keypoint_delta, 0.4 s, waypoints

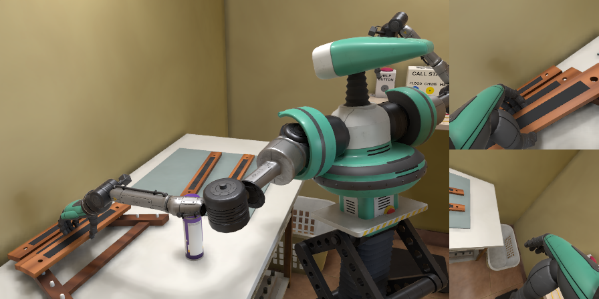R 538 318 1587, 0 100 0, -49 0 87, 96, tips 15 -12 123, 21 106 124, 4 106 125, -13 107 122, -28 104 102. L -428 633 1021, -15 97 19, 88 22 -42, 44, tips 15 -16 124, 21 -74 126, 4 -74 126, -12 -75 122, -27 -71 109. Base. Camera 698, -1 36 93, 100 3 0

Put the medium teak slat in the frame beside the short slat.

R500500500 L502511500484496506510502493t500481497i500509498m500507498r500502500l500500500 B500500500
